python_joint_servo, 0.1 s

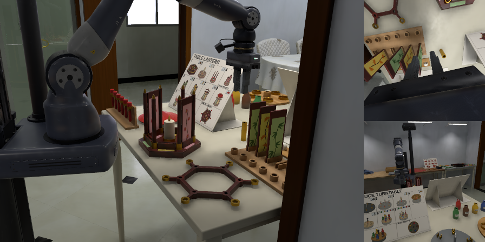R joints -12 44 67 0 70 -11, 583 114 231, 0 0 -100, -40 92 0, 28. Torso joints 541. Base. Camera 216 -892 483, 16 93 -33, 99 -16 1
arm.servo_j([-0.214, 0.765, 1.161, -0.003, 1.219, -0.200])
arm.gripper.move(0.028)
torso.move(0.541)
base.move(0.000, 0.000, 0.000)

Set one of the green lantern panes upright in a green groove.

arm.servo_j([-0.184, 0.874, 0.993, 0.005, 1.274, -0.145])
